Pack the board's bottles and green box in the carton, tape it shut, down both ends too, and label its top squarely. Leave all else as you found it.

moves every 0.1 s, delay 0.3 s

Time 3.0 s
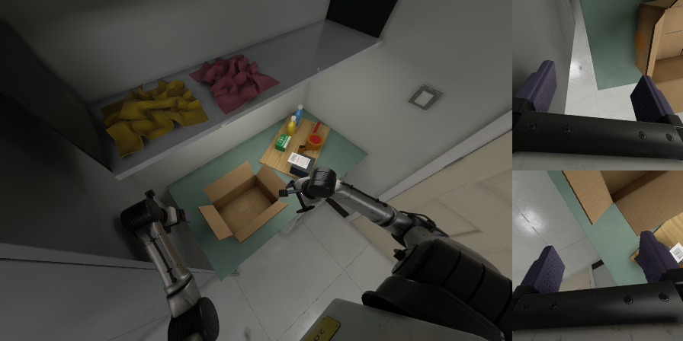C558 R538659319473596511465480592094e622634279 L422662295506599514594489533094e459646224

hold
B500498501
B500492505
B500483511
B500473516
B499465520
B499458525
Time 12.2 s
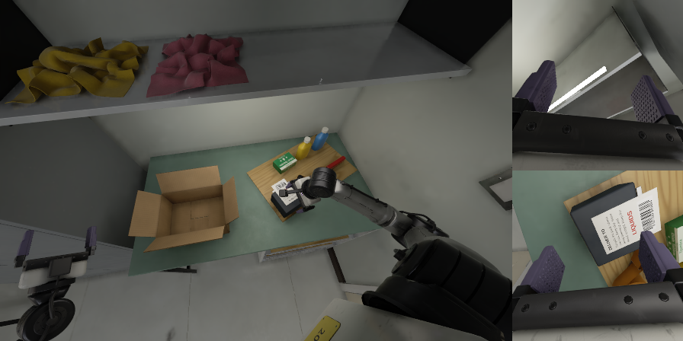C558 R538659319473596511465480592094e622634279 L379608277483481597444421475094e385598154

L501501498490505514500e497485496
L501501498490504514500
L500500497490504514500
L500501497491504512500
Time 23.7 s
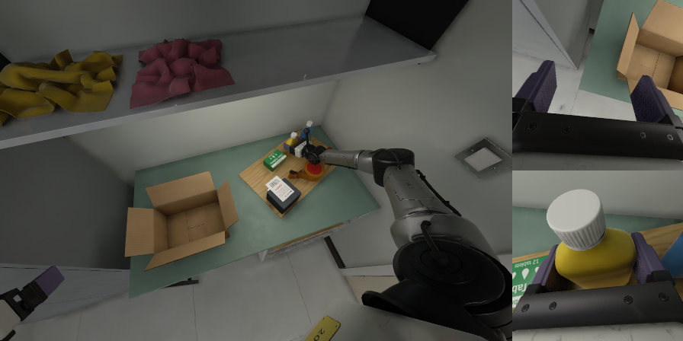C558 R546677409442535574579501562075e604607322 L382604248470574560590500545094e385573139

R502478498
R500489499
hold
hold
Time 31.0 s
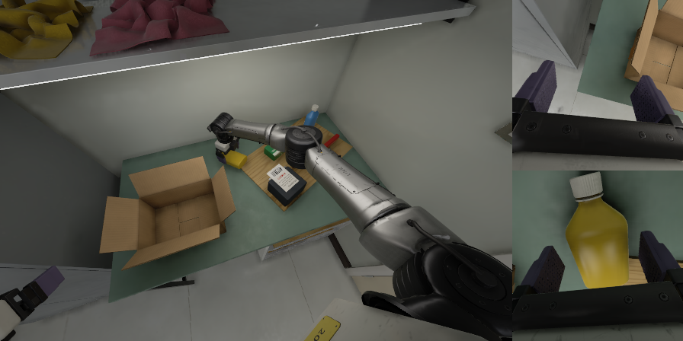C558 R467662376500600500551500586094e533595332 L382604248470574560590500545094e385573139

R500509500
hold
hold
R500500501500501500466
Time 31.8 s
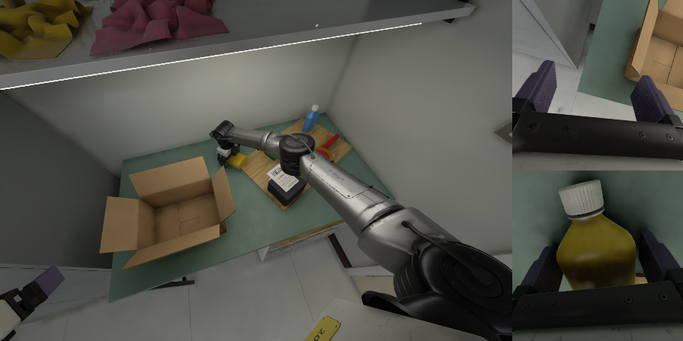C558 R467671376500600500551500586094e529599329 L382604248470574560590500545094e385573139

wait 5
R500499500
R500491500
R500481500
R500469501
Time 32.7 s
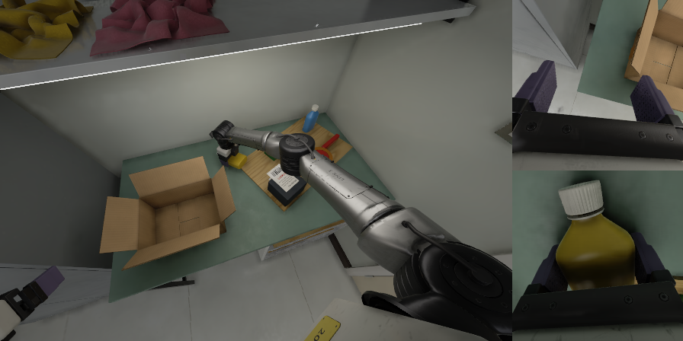C558 R467671376500600500551500586075e529599329 L382604248470574560590500545094e385573139

R500462501
R500466500
R500475500
R499488500
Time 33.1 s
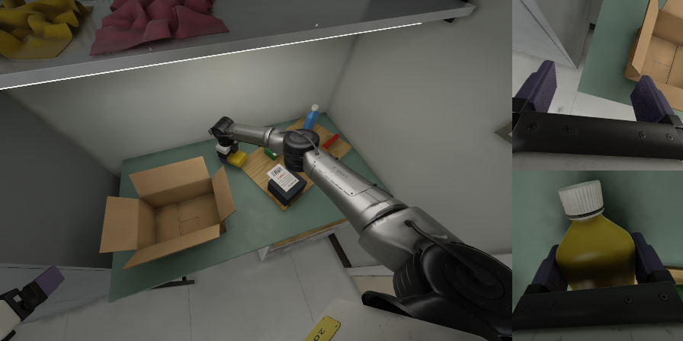C558 R467664376500600500551500586075e532596332 L382604248470574560590500545094e385573139

hold
R500499500
hold
hold
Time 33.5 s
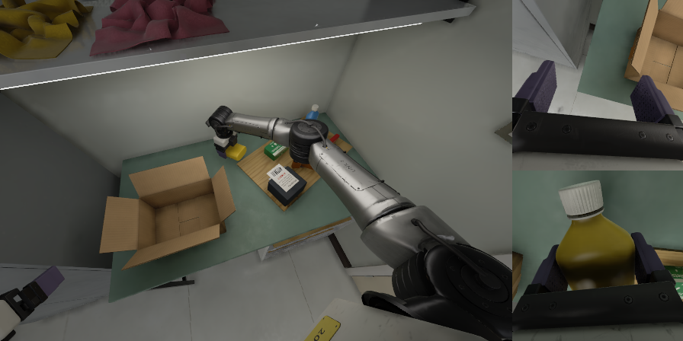C558 R467653376500600500551500586075e536591334 L382604248470574560590500545094e385573139

R495489499505499502500
R489477496510497504500
R483464493516495507500
R479455492520495510500
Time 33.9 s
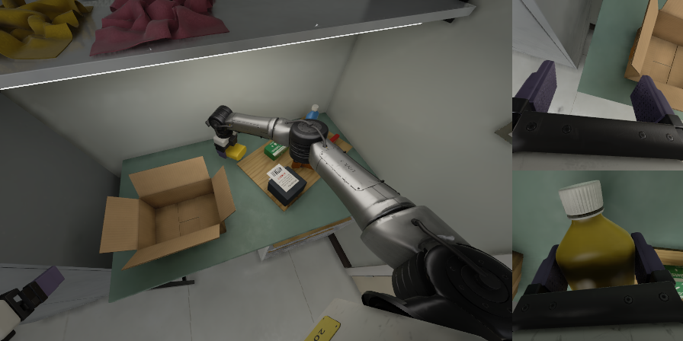C558 R467653376500600500551500586075e536591334 L382604248470574560590500545094e385573139

R477451490521494511500
R478452489521493511500
R478456487521491511500
R479459485520490512500
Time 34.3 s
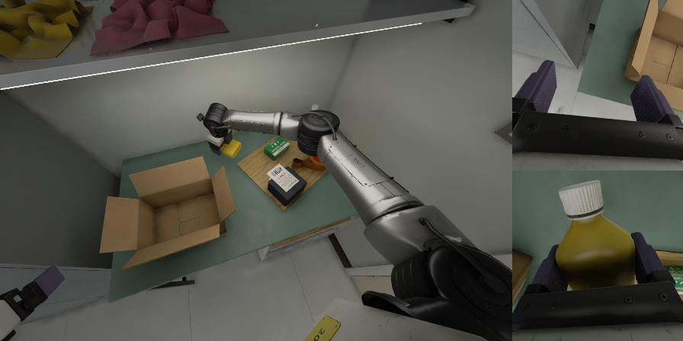C558 R461640373489597522547486587075e542584338 L382604248470574560590500544094e385573139

R481463484518488512500
R481465483517487512500
R482469481516485512500
R483473478515483512500e510496502
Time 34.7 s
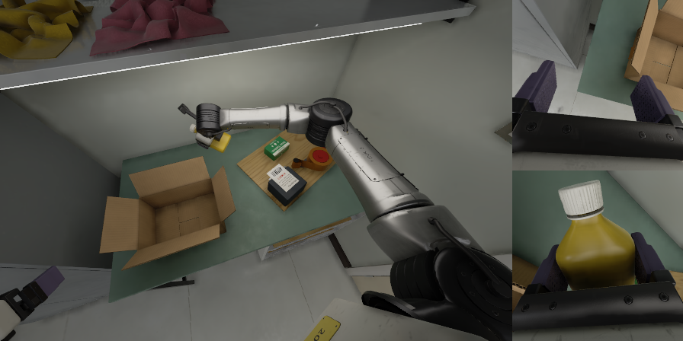C558 R451621368470583547540466585075e547578340 L382604248470574560590500544094e385573139

R484478474513481512500e511498502
R484482471510480512500
R485488468506478510500
R487494464503476507500
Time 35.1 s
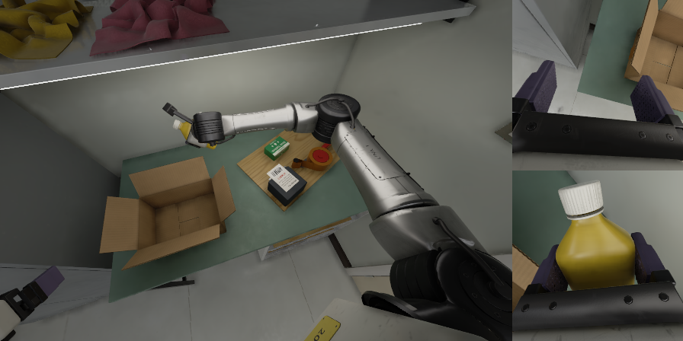C558 R444607360445563555529452583075e551575340 L382604248470574560590500545094e385573139

R489502460500475502500e503498500
R490510457498476497500e496491500
R492517456495478491500e488481500
R495524457494482485500e481478499
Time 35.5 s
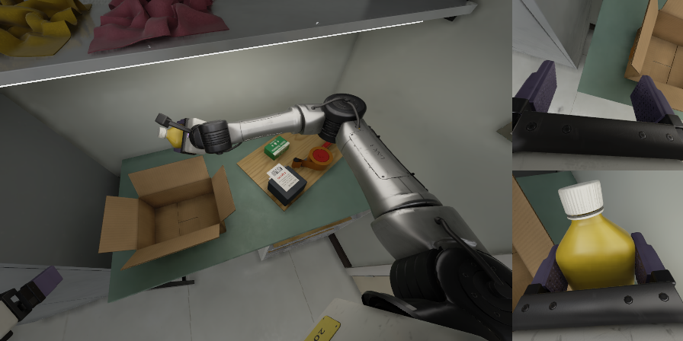C558 R437601346422548540510446584075e554576341 L382603248470574560590500545094e385573139

R499525461494486480500e476475498
R501527464494490477500e471477495 Le500500500
R503527468495494475500
R505527471496497474500
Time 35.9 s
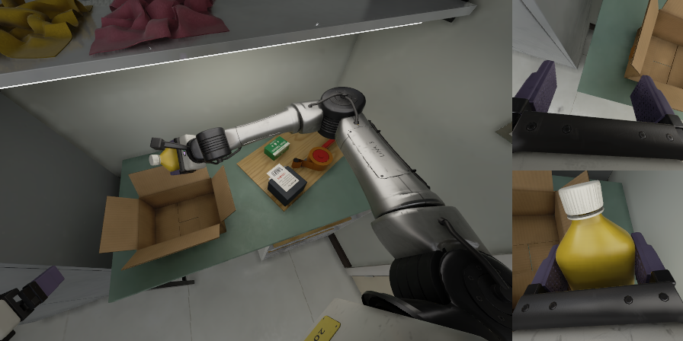C558 R434610325421561509473454585075e548568340 L382604248470574560590500545094e385573139

R507527474496500474500
R507526477496502474500
R508526478497503475500
R508527479498503477500
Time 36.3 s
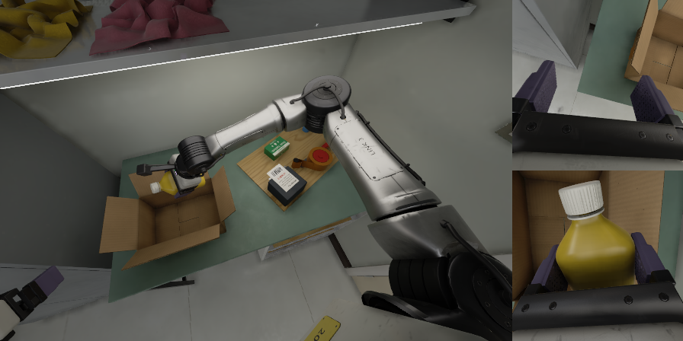C558 R435620313444583498455471584075e537564338 L382604248470574560590500545094e385573139

R508531482498503481500
R506535486498503486500
R505541491499502492500
R504544494e491522494
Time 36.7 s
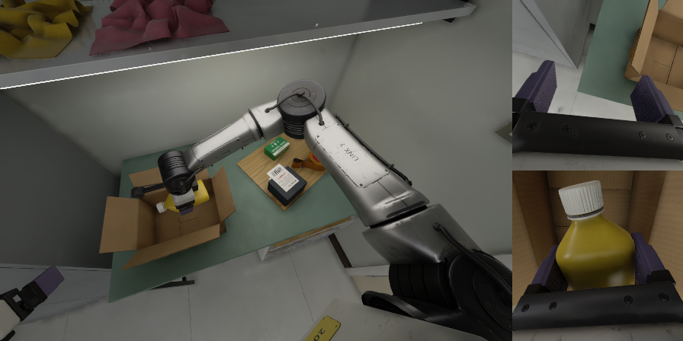C558 R439632304477597495451493587075e523564333 L382604248470574560590500545094e385573139

R504542495
R503538496
R502532497
R501526499
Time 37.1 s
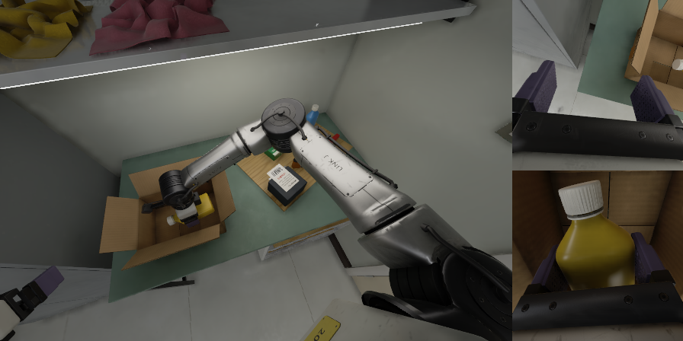C558 R441649299490599494453501588075e517573329 L382604248470574560590500545094e385573139

R500521500
R500518500501500500511
R500510500
hold
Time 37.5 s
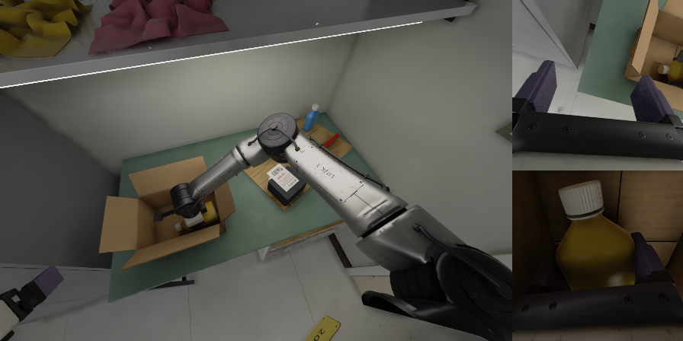C558 R442664298490599494453501588075e515581327 L382603248470574560590500545094e385573139

R500499501
hold
hold
hold
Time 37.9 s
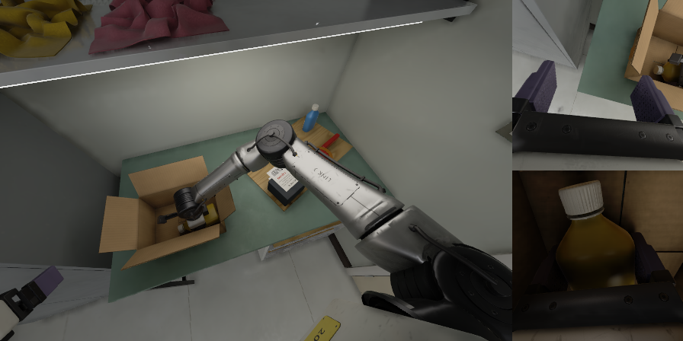C558 R442669298490599495453500588077e514585326 L382603248470574560590500545094e385573139

hold
R500489500
R500476500
R498462502
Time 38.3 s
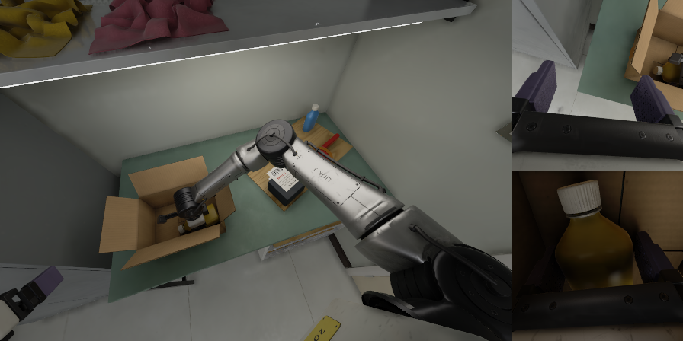C558 R442668298490599495453500588086e514584326 L382603248470574560590500545094e385573139

R497453503
R496446505e505465506
R497443508499499501509e507464507
R503444515497498503500
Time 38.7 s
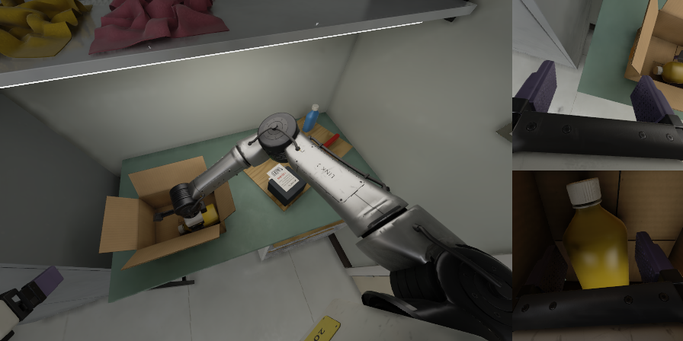C558 R442659298490599495453500588086e515579328 L382603248470574560590500545094e385573139

R512448522494496504500
R523455529493495505500
R532464535494495505500
R539474539495496504500
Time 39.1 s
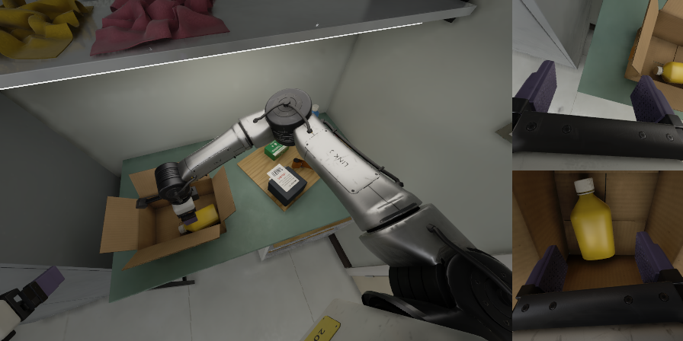C558 R441636302488599493452500588086e520565331 L382604248470574560590500545094e385573139

R543483542495497503500
R545492544496498502500
R545498545498498502500e553504506
R545504544498498502500e548505502
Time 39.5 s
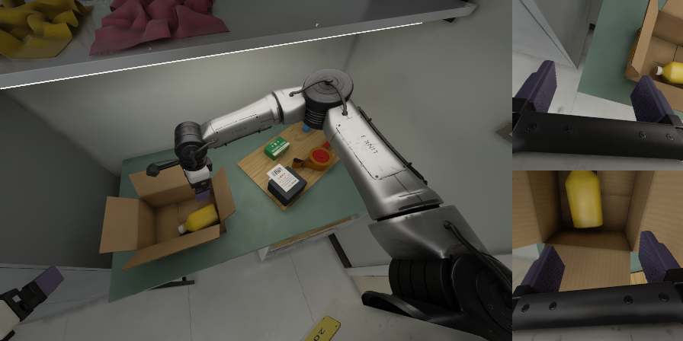C558 R453620316481597483446504584094e541560339 L382604248470574560590500544094e385573139

R544509545498498502500e544507500 Le500501501
R544514545498498502500e541511498
R542516545499498503500e536511497 Le500495500
R542522545499498503500e531515496
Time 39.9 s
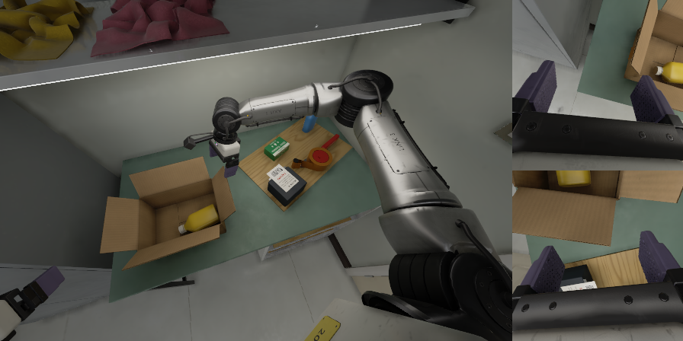C558 R473618335478595479443505582094e564562342 L382603248470574560590500545094e385573139

R541521544499497504500e525512496
R541524543498497504500
R541524542498497504500
R541525542498496505500
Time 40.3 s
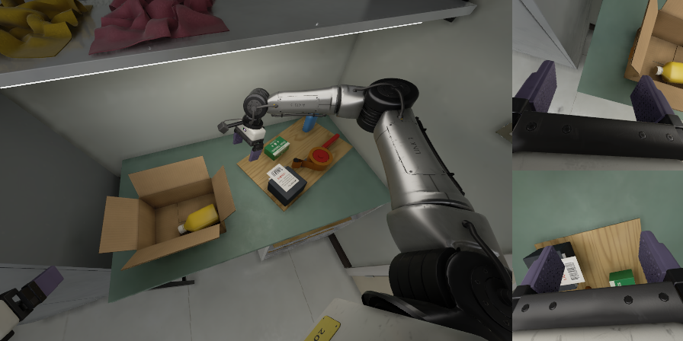C558 R493626356474593475440505580094e582569340 L382604248470574560590500544094e385573139

R541525542498496505500
R540525541498496505500
R537523537498496506500
R529518528498497505500
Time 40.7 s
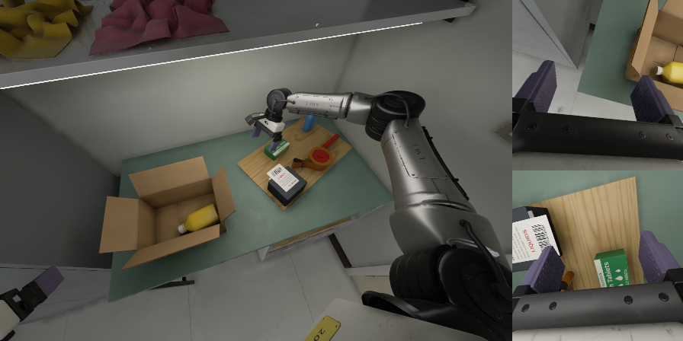C558 R508635372470591471436503577094e586574339 L382604248470574560590500545094e385573139

R519512519499498503500
R508506509
R502502503
hold
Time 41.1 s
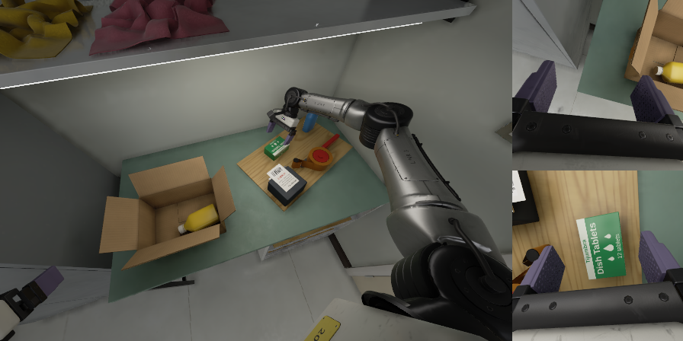C558 R524645387464587466432501573094e585581338 L382604248470574560590500545094e385573139

hold
R498508499
R497517497
R495526495
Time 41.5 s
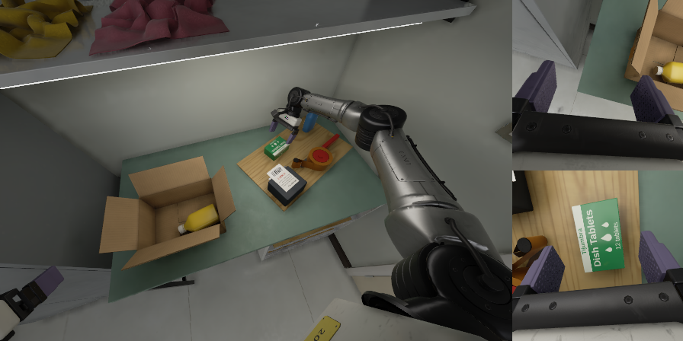C558 R527646390464587466431500572094e583582338 L382604248470574560590500545094e385573139

R495528495
R495528495
R495525495
R495521496
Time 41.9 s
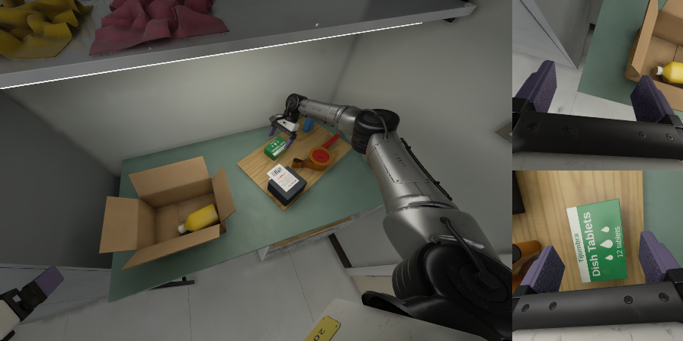C558 R525654388464587465431500572094e581585338 L382604248470574560590500545094e385573139

R496517497e492506500
R498510498
hold
R500500500
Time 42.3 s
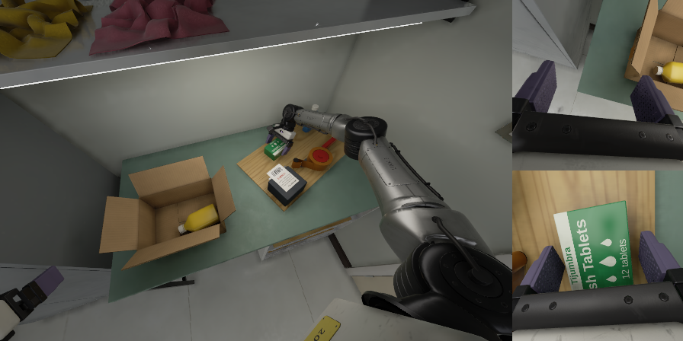C558 R523664387464587466431500572094e577591337 L382604248470574560590500545094e385573139

R500500500500500500461
hold
hold
hold
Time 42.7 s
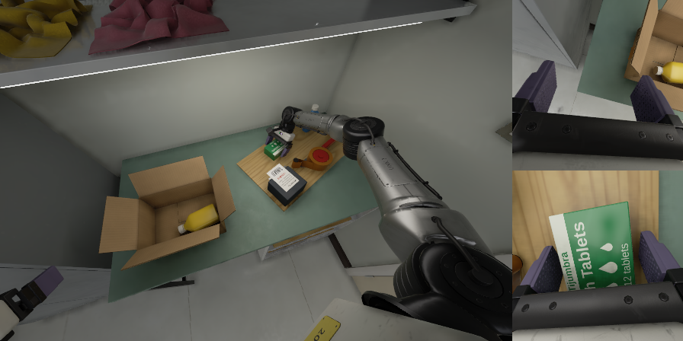C558 R523666386464587466431500573094e576592337 L382603248470574560590500545094e385573139

hold
hold
hold
hold
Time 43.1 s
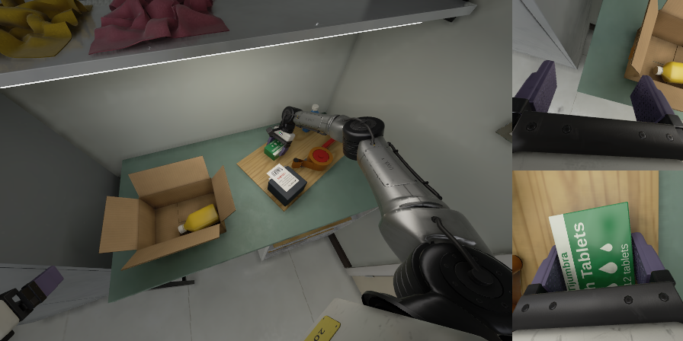C558 R523666386464587466431500573071e576592337 L382603248470574560590500545094e385573139

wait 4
R500498500
R500492500
R500484501
R500474501
R500468501
R500471501
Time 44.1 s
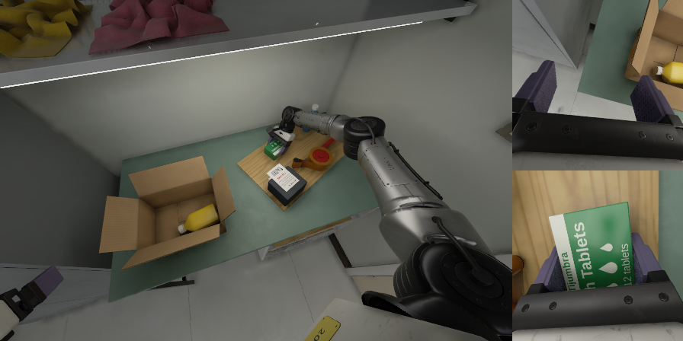C558 R523665386464587466431500572070e577591338 L382603248470574560590500545094e385573139

R500479500
R500489500
R500496500
hold
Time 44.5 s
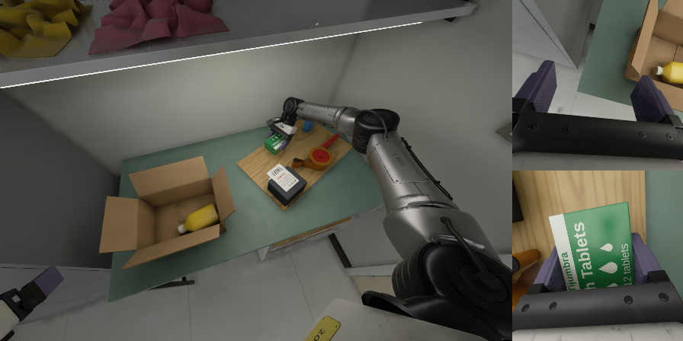C558 R523653386464587466431500573070e582585338 L382603248470574560590500544094e385573139

hold
R493493495499501500500
R484486489
R472476482498501501500
R464469476497502501500
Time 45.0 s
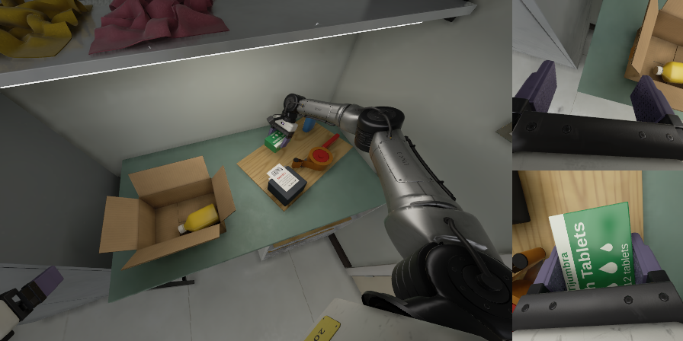C558 R523650386464587466431500573070e583583338 L382603248470574560590500545094e385573139

R458465472497502501500e496483503
R457465470496502501500
R456465469496503501500
R455467468496503501500
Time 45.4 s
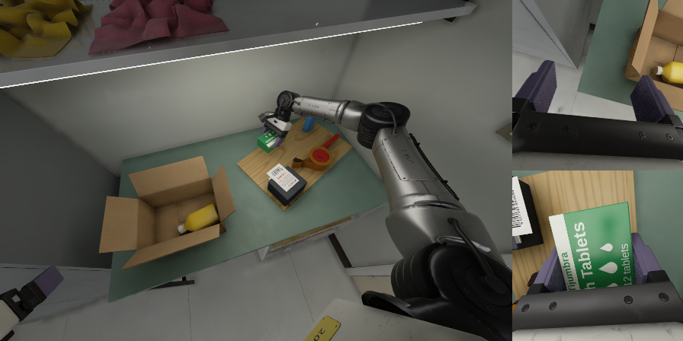C558 R512642379463586464433502574070e584580339 L382603248470574560590500545094e385573139

R455469467496503501500
R454471466496503501500e481488503
R453473465496504501500e477489503
R453476464497504502500e474491503
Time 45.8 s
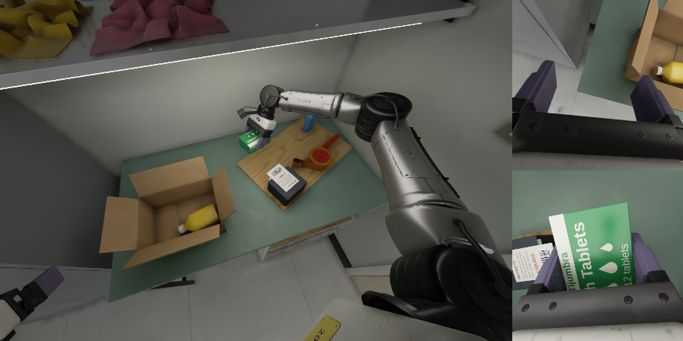C558 R493628366460583461436505577070e579574340 L382604248470574560590500545094e385573139

R452482463497504502500e472490502
R452486461497505501500
R452491460498506500500
R452496460500506501500
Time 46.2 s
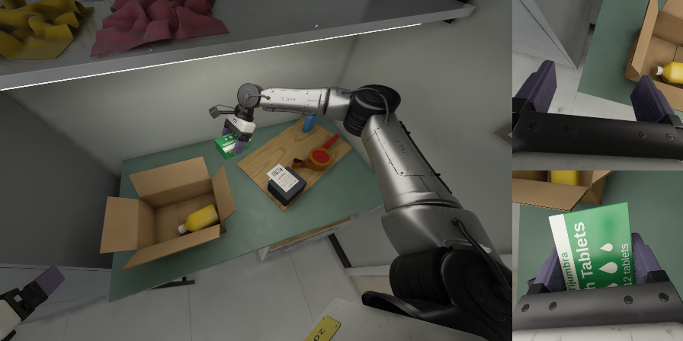C558 R473617351457581459440508580070e570570341 L382604248470574560590500545094e385573139

R453502459501506500500
R454506459501507500500
R454511459503507499500e456493491
R456516460504507498500e451489487
